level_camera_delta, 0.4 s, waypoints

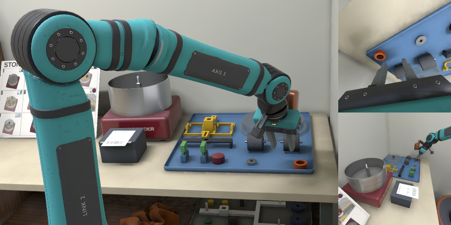R 255 537 1143, 22 91 36, -85 -1 53, 40. Camera 1369, -4 34 94, 99 11 0

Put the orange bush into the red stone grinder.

R538505485500559499500
